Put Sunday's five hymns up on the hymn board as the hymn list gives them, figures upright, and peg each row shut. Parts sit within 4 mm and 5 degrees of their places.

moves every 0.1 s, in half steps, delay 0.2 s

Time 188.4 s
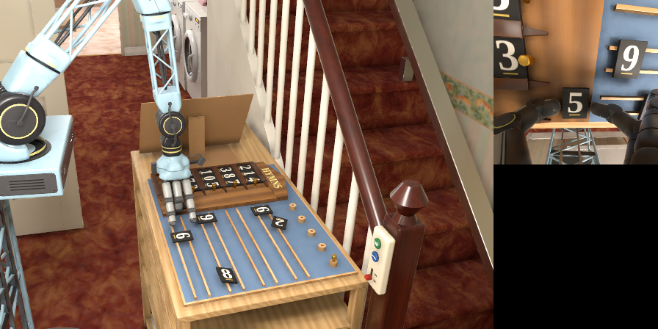C528 R448729614502600493531493405048t500463659i530624657m500534660r470622659e426546618

R498472501497460500500t500502499m500499500r500503497
R500484500497438500500t500501500m500498499r500502498
R498494501496422498500t500503500i500497503m500495499r500499501
R500500497497410497500t500499501i500500499m500500501r500503497
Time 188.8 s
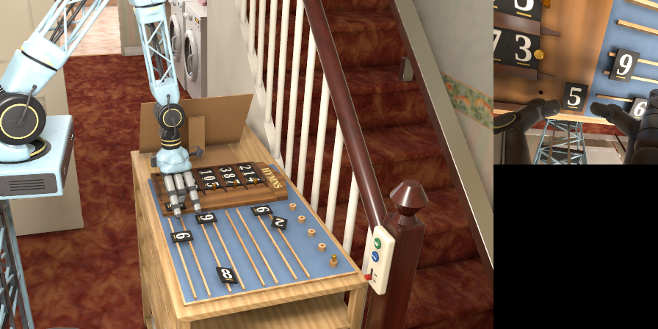C528 R448724614504600493548492413047t500464658i530624657m500534660r470622660e421542617

R499500498497402497500t500501500i500499500m500498500r500503498
R499498498497400497500t500499500i500502498m500501501r500504496
R499498498497398497500m500499500r500503497
R500500500500400497500t500501499m500501500
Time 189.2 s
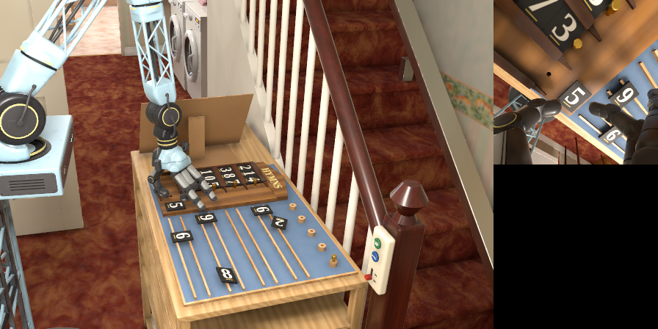C528 R448724614510599497594490469044t500464658i530623658m500532660r470622659e420541615

R502500499500400497500t500501500m500501500e512498483
R501500494500400497500
R499500498500400497500
R500500497502400499500
